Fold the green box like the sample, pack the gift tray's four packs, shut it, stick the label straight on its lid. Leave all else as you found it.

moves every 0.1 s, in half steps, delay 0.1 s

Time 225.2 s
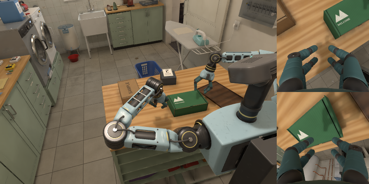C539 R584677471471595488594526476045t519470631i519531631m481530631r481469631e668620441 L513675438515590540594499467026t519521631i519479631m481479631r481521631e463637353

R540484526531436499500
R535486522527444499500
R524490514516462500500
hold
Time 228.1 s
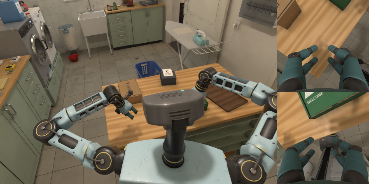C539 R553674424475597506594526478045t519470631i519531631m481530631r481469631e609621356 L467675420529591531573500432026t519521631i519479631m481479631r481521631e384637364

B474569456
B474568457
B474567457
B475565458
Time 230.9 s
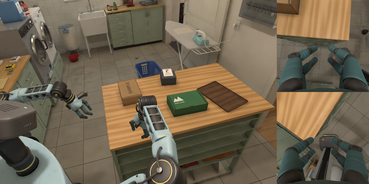C539 R484674389481597517572525435045t519470631i519531631m481530631r481469631e504621303 L407675428541591513531500405026t519521631i519479631m481479631r481521631e309637416

B499525483
B499528481
B498531479
B498533477
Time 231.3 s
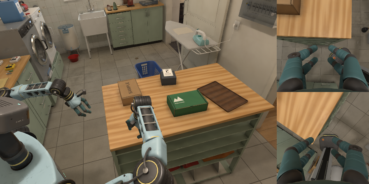C539 R480674390482597518569526432045t519470631i519531631m481530631r481469631e495621304 L404675432541591511526500404026t519521631i519479631m481479631r481521631e306637426

B498536476
B498538474
B498541472
B498544470
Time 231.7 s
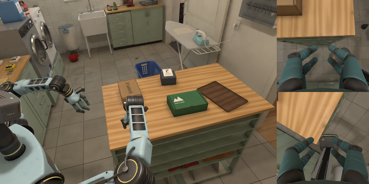C539 R472674392483597519563526427045t519470631i519531631m481530631r481469631e481621305 L401675440542591508519500402026t519521631i519479631m481479631r481521631e302637441

B498547468
B498548467
B498550465
B498553464
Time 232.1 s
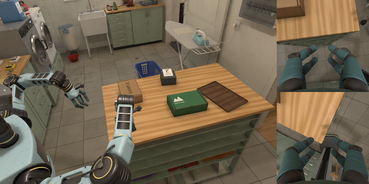C539 R462674396486597521555525420045t519470631i519531631m481530631r481469631e459621309 L396675452542591503508500400026t519521631i519479631m481479631r481521631e298637466

B498555462
B498557461
B498559460
B498561459
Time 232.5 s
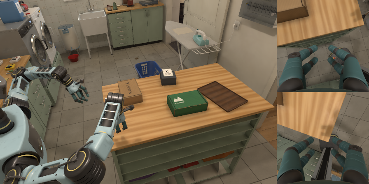C539 R452674401488597523545526414045t519470631i519531631m481530631r481469631e439621315 L393675464542591498496500400026t519521631i519479631m481479631r481521631e298637491

B498562458
B498563457
B497564456
B497566455
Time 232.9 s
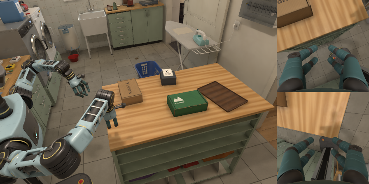C539 R442674409491597524533526409045t519470631i519531631m481530631r481469631e417621325 L392675479542591492483500401026t519521631i519479631m481479631r481521631e300637518

B498567454
B498568453
B498569453
B498570452
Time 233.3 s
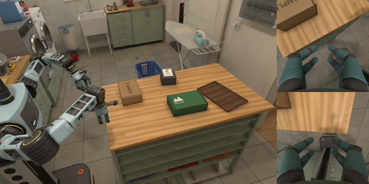C539 R431674418495597525520526405045t519470631i519531631m481530631r481469631e395621339 L392675495540591487469500405026t519521631i519479631m481479631r481521631e307637547

B498571452
B498571452
B498571451
B498571451
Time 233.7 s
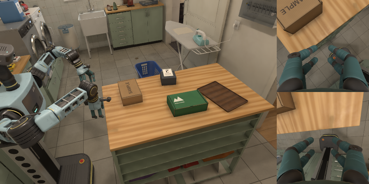C539 R422674430499597525506525403045t519470631i519531631m481530631r481469631e374621357 L395675512538590481456500410026t519521631i519479631m481479631r481521631e319637575

B498571451
B498571452
B498571452
B498570452
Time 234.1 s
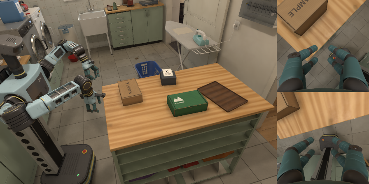C539 R415674443503597525491526404045t519470631i519531631m481530631r481469631e357621378 L400675528535591475443500418026t519521631i519479631m481479631r481521631e334637602

B498570452
B498570452
B498569453
B498567454
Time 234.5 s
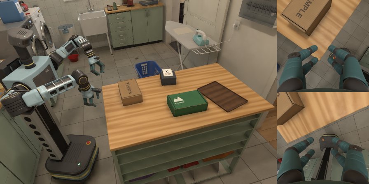C539 R410674456506597525477526406045t519470631i519531631m481530631r481469631e343621401 L407675542531591470431500428026t519521631i519479631m481479631r481521631e353637625

B498566454
B498566455
B497564456
B497563457
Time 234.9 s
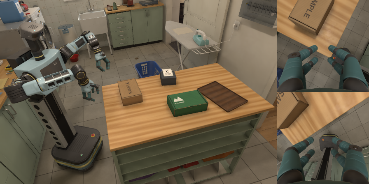C539 R407674468509597524466526410045t519470631i519531631m481530631r481469631e335621418 L415675553527591467423500437026t519521631i519479631m481479631r481521631e369637640

B498561458
B498560460
B498558461
B498556461
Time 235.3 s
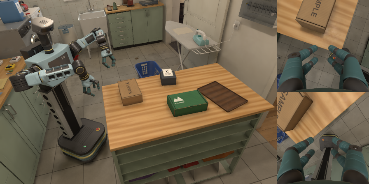C539 R406674482513597522453525415045t519470631i519531631m481530631r481469631e326621446 L426675566522590463414500448026t519521631i519479631m481479631r481521631e395637660

B498554463
B498552465
B498550466
B498547467
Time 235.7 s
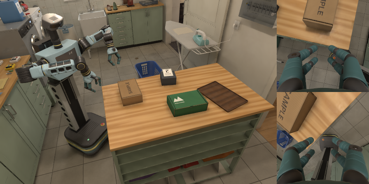C539 R406674493515597521444525421045t519470631i519531631m481530631r481469631e323621465 L436675574517590461409500458026t519521631i519479631m481479631r481521631e416637671

B498545469
B498543471
B498540472
B498537474
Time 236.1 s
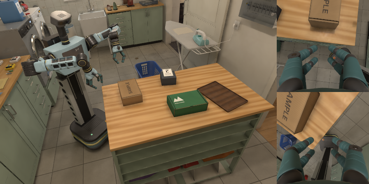C539 R408674502517597519437525427045t519470631i519531631m481530631r481469631e322621482 L445675580514590460406499467026t519521631i519479631m481479631r481521631e433637678

B498535476
B498532478
B498529480
B499526482
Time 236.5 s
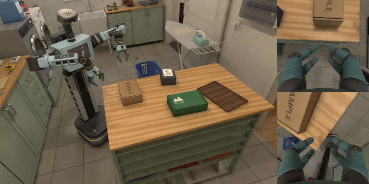C539 R409674508518597518432525431045t519470631i519531631m481530631r481469631e322621492 L451675583511590459404499473026t519521631i519479631m481479631r481521631e443637681

B499524484
B499521486
B499517488
B499514490
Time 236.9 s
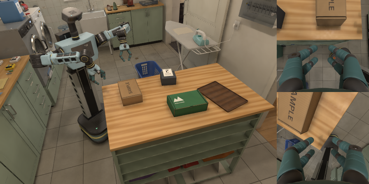C539 R410674513519597517428525435045t519470631i519531631m481530631r481469631e323621502 L457675586509590458402499479026t519521631i519479631m481479631r481521631e455637684

B499511493
B499509495
B499505496
B500502498
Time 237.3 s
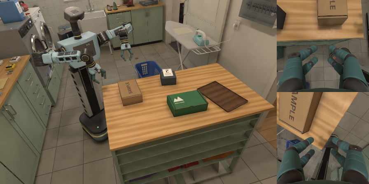C539 R411674515519597517427525436045t519470631i519531631m481530631r481469631e323621506 L459675587508590458402500481026t519521631i519479631m481479631r481521631e459637686

hold
hold
hold
hold
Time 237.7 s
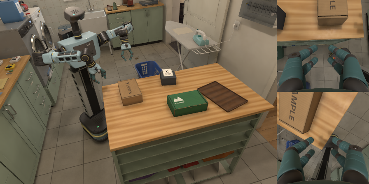C539 R411674515519597517427525437045t519470631i519531631m481530631r481469631e323621506 L459675587508591458402500481026t519521631i519479631m481479631r481521631e459637685

hold
B502503497
B507514488
B514527475
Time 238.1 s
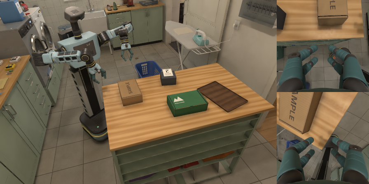C539 R411674515520597516427526437045t519470631i519531631m481530631r481469631e323621506 L459675587508590458402500481026t519521631i519479631m481479631r481521631e460637685

B520538465
B522541463
B519537467
B513526477
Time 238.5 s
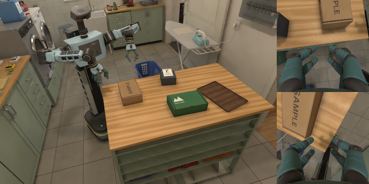C539 R418675514521597514420525445045t519470631i519531631m481530631r481469631e330621515 L474676580503591458400499491026t519521631i519479631m481479631r481521631e486637677

B506511490
hold
hold
hold
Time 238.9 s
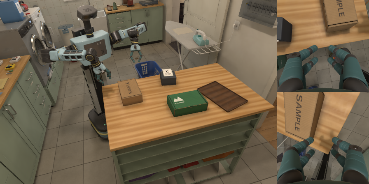C539 R419674513522597514419526447045t519470631i519531631m481530631r481469631e330621516 L476675578502591458400500495026t519521631i519479631m481479631r481521631e490637675

hold
hold
hold
hold
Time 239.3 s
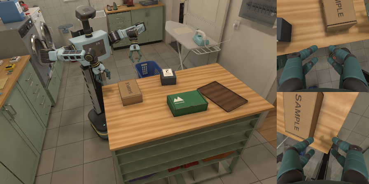C539 R420674513521597514419525447045t519470631i519531631m481530631r481469631e331621516 L477675578502591458400499494026t519521631i519479631m481479631r481521631e490637675

hold
L535500510489482518500
L575504520479464537500
L605508528474450551500
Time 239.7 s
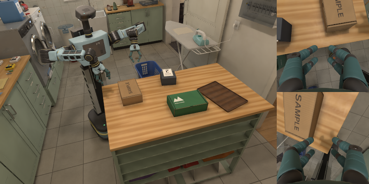C539 R419674513522597514419526447045t519470631i519531631m481530631r481469631e331621516 L477675578501590456400498493026t519521631i519479631m481479631r481521631e490638676

L615508534469444556500
L617508533468442557500
L617508533468442557500
L618508530469442556500
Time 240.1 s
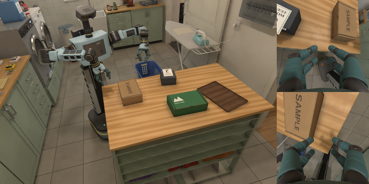C539 R419674513521597514419525447045t519470631i519531631m481530631r481469631e331621516 L497676583489579439415461465026t519521631i519479631m481479631r481521631e484650689

L619508532469440556500
L619508532469440556500e483522519
L617508533468440557500e490520510
L616508531468442557500e497516502
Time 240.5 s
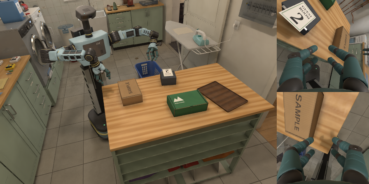C539 R419674513521597514419525447045t519470631i519531631m481530631r481469631e331621516 L514677586487565425442434453026t519521631i519479631m481479631r481521631e481652692

L612508529469442556500
L604514522472446552500
L591522511475452546500
L562542488483466530500
